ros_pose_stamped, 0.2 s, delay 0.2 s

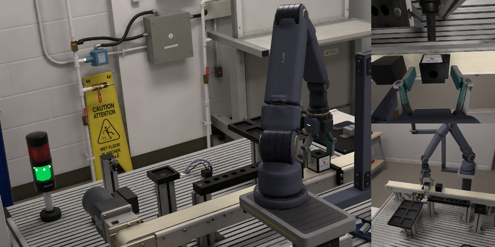R 323 -304 946, 0 0 -100, 0 -100 0, 78. Camera -974 801 1687, 84 -43 -34, -48 -87 -8
pose: {position: {x: 0.3232, y: -0.3037, z: 0.9464}, orientation: {x: -1.000, y: 0.000, z: 0.001, w: 0.001}}
gripper: {position: 0.0780}

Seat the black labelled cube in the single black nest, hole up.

pose: {position: {x: 0.3230, y: -0.3035, z: 0.9350}, orientation: {x: -1.000, y: 0.000, z: 0.000, w: 0.000}}
gripper: {position: 0.0590}
